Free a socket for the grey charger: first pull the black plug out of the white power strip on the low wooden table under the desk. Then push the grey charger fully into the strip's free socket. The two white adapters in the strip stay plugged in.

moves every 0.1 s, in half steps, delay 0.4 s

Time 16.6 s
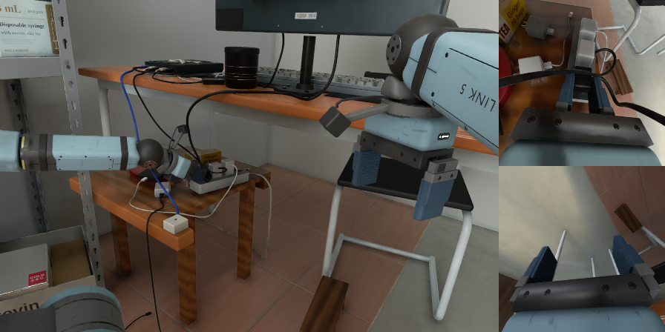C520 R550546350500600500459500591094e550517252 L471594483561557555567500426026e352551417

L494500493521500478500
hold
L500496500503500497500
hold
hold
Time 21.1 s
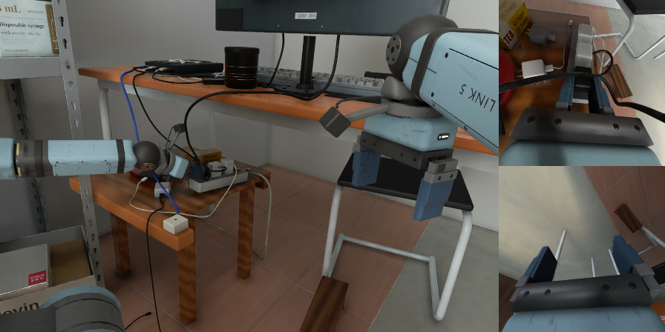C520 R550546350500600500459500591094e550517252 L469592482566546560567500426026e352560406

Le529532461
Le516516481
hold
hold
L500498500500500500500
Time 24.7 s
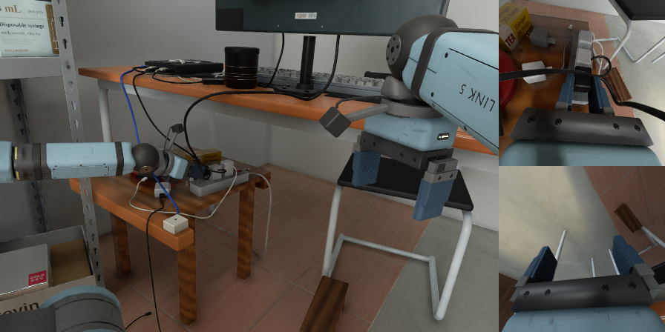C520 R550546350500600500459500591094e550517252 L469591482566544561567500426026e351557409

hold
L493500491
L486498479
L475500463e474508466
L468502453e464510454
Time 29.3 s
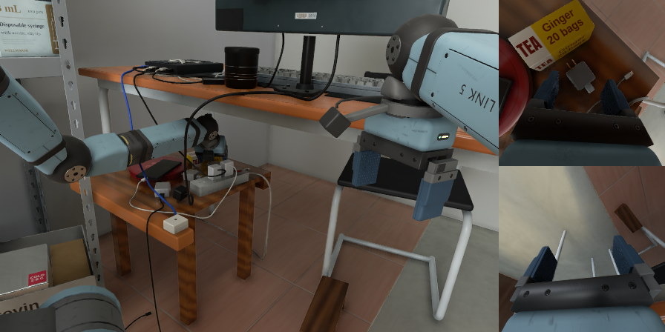C520 R550546350500600500459500591094e550517252 L477598526508576564599500489070e408561420

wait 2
L501504504
L502508508
L501514512500498500500
L502518514
L502520516498498501500
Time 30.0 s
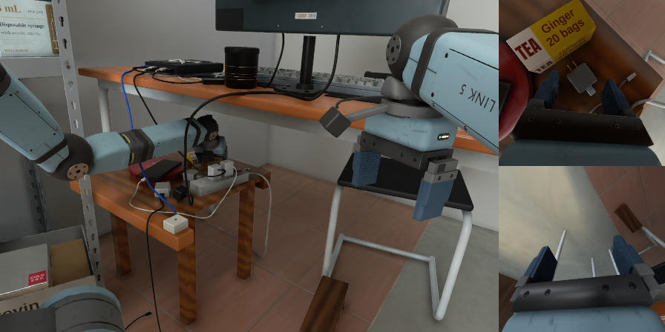C520 R550546350500600500459500591094e550517252 L477599526508576564599500488070e408561420

L503518518498498501460
L502514514500500500460
L500510508500500500460
L501506502500500500460
L500506500500500500490
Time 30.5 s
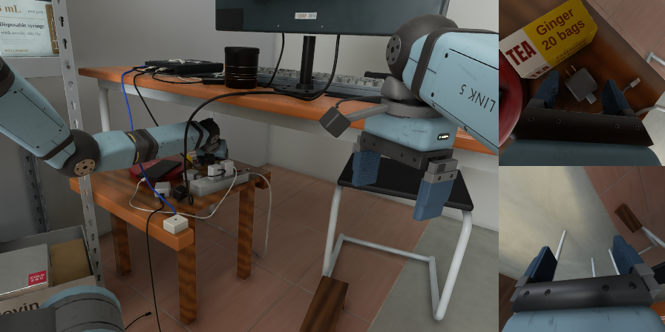C520 R550546350500600500459500591094e550517252 L477603530507577564599500490070e413558422

L500506500500500500490
L500506500500500500490
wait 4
L499498498
L500490494
L502470485501500498500
L503454472504502491500
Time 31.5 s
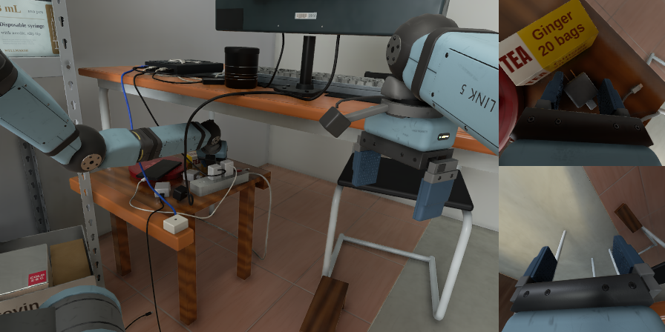C520 R550546350500600500459500591094e550517252 L477604532507577564599500490058e414557423

L504448453509508479500e444538464
L508444438512512468500e432548448
L508444425513516457500e422550443
L507446415511520451500e416544438
L503448408503524451500e415534443
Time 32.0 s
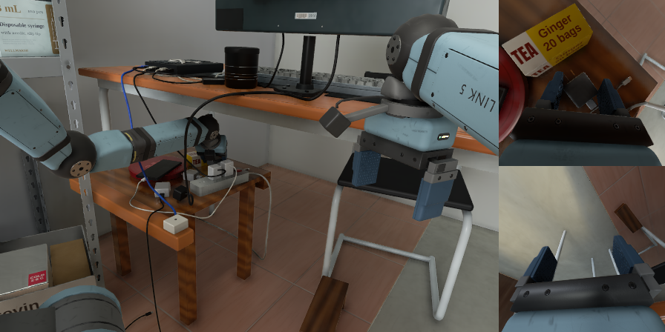C520 R550546350500600500459500591094e550517252 L478595525515574566599492487058e406562419

R500500500500500500480 L502452402494526456500e416520453
R498502501502502506500 L496458397483526461500e416508465
R494504502504506513463 L489460395472528468500e416496476
R489508505507510525500 L481464393464530475500e417486486
R485508506508512535500 L473468395459530480500e422482489
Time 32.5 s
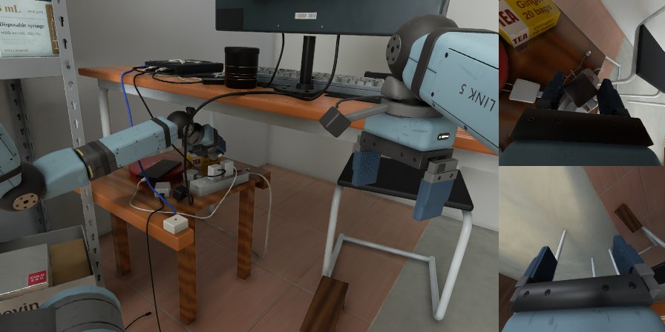C520 R550546350500600500459500591092e550517252 L479581501555556562583454469058e383573403

R483510507507514542500 L467470395456530485500e428482487
R481508507507516542500 L462468394457530489500e436482485
R480508510506518542500 L460466395460528490500e442486479
R482508509504518545500 L459466399462526490500e451490472
R482508509504516543500 L465468398464524489500e459496464
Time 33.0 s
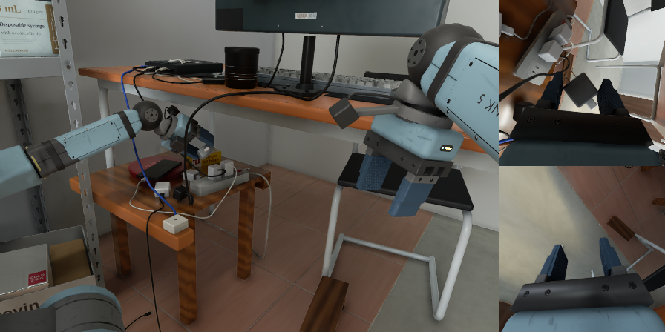C520 R546548351474596507470485594055e548524251 L473571472579555526561426471058e362570398

R480504510502516543500 L473468395466520489500e467502457
R480504512498516544500 L484470392468518488500e478508452
R480504512497516542500 L498474390469518486500
R481502514495516543500 L513478389469518484500
R481502514493516543500 L523480390469518484500
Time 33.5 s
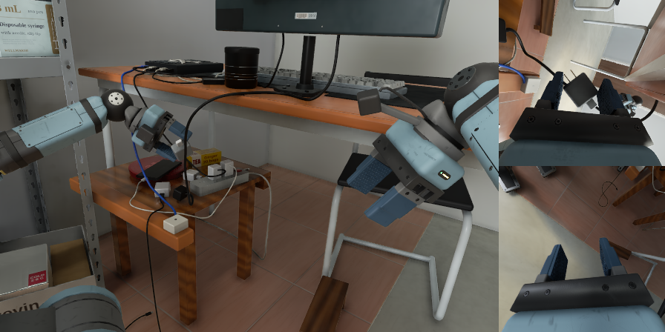C520 R541549354439577517494474596055e542535252 L463561443586550488548413486058e348568389

R480502516491514544500 L533482393469518484500
R480500516491512544500 L539482396468518482500
R480498516490512544500 L547484400470520483500
R478498519487510543500 L557484405472524483500e555532472
R475498522487508543500 L567482413474530482500e572534490
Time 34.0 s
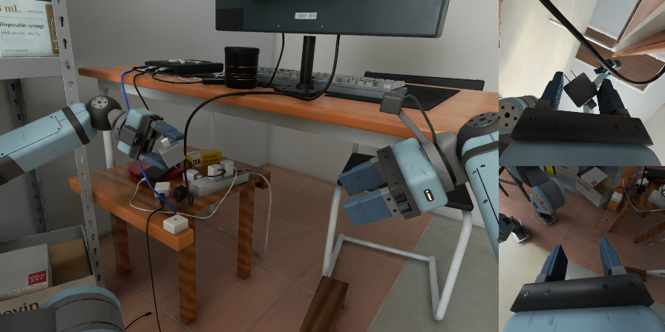C520 R536550358416547525519482597055e535543256 L467555412588530462535406505058e349573376

R473498522487508543500 L574482421477536484500e586530509
R470496525485508544500 L580482436479542485500e602526530
R464492527485506542500 L583482448484548486500e618520542
R458492528486504539500 L581482463486550487500e624510551
R456492529487504535500 L574484475490548488500
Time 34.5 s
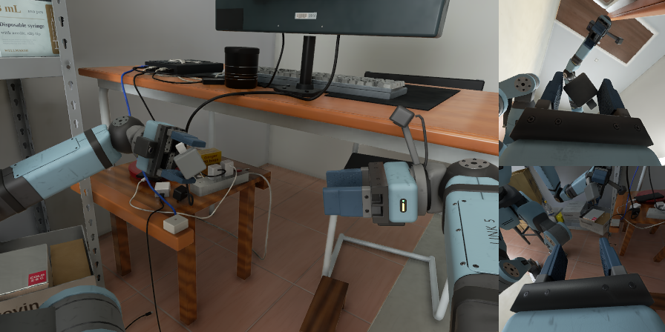C520 R529549363405512530531505595055e526550261 L483550387577504436523405522058e365581371

R465494522490502525500 L554490487493536491500
R477494515494500516500 L534492495496522495500
R487496506 L516496498499510498500
hold
R500500500 L500500500500500500500
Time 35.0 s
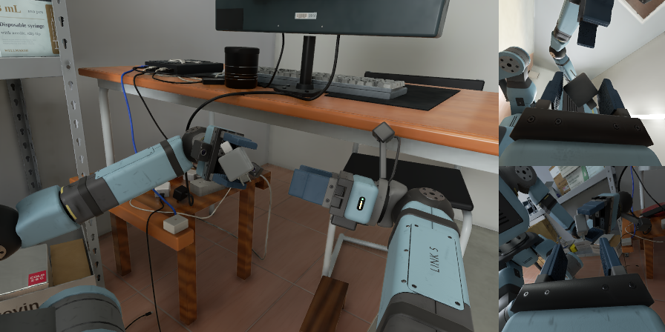C520 R519547371407484534529527592055e516556266 L503546378543488410523406524058e395583382

hold
R498500501
R492498502
R485498506
R472496510501500502500
R460494511e489510499
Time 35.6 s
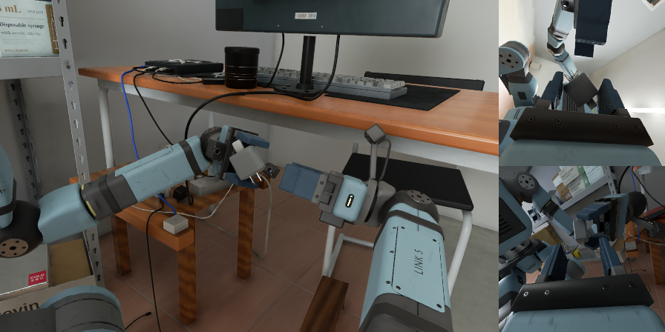C520 R517547371408482534528529591055e515557266 L505546377538487409523405523058e399583384

R456492512e500504494
R460494513500500500460e506498492
R470494511502500499460e501500498
R479496506502500499460e496504499
R490498503500500500474e496502499
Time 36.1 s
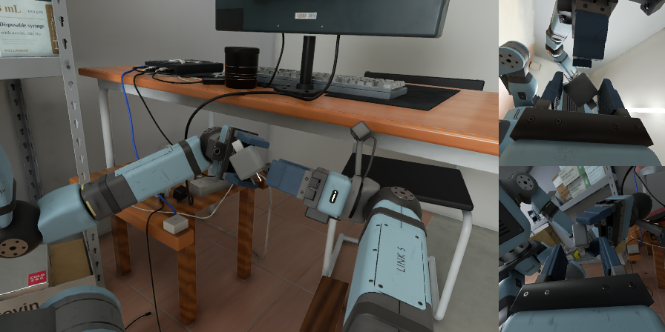C520 R510546374408481534528529592055e513559266 L505546377539487409523405523058e399583384

Re496500501
hold
hold
hold
hold
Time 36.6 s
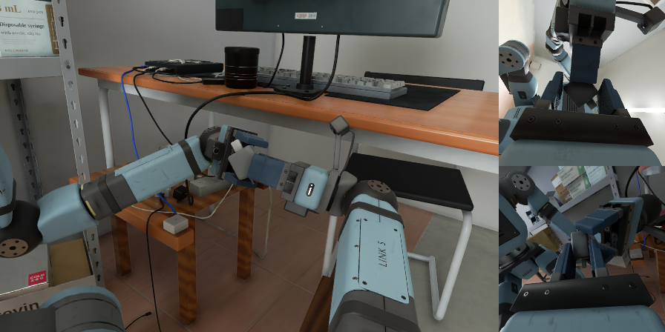C520 R504545376408481534528529591025e513559266 L504545377538487408523405523058e399582384

L504500499500500500527
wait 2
R498500501
L500500500497496503500
L498500501493492510500
L496502499486488523500
